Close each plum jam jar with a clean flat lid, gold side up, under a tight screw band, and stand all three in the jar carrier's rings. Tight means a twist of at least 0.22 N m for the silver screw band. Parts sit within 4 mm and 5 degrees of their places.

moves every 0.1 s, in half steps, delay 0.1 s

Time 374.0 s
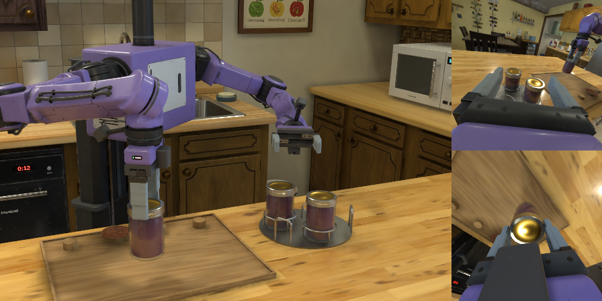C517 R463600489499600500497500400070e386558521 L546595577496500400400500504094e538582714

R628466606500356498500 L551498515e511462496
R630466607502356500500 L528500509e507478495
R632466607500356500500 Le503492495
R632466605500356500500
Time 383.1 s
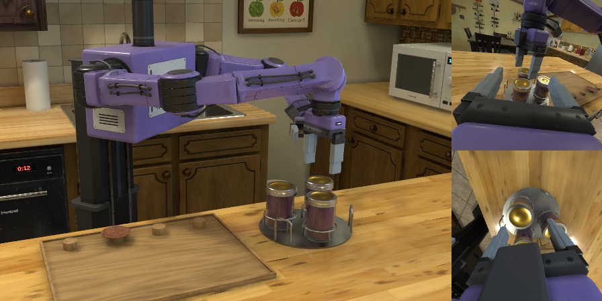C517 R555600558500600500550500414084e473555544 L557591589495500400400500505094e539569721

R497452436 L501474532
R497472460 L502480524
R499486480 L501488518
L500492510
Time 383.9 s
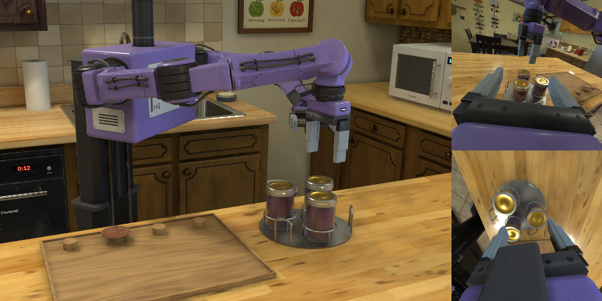C517 R555592546500600500550500414084e472548544 L557586595495500400400500505094e537564728

hold
hold
hold
hold
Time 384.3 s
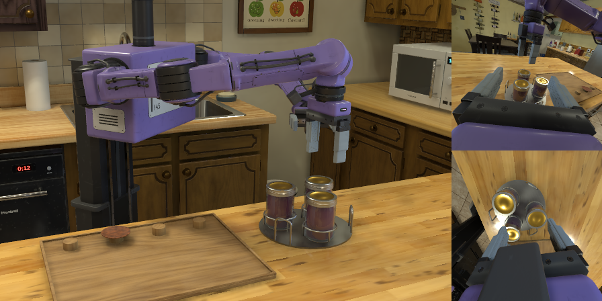C517 R555592546500600500550500414084e472548544 L557586595495500400400500505094e537564728

hold
hold
hold
hold
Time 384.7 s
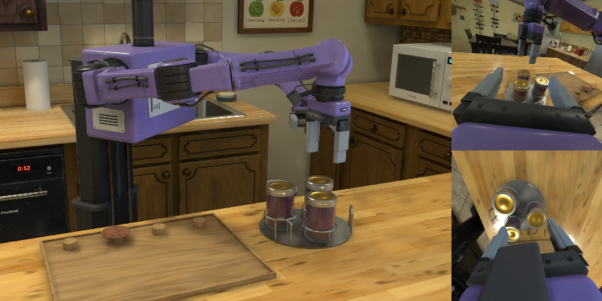C517 R555592546500600500550500414084e472548544 L557586595495500400400500505094e537564728

done
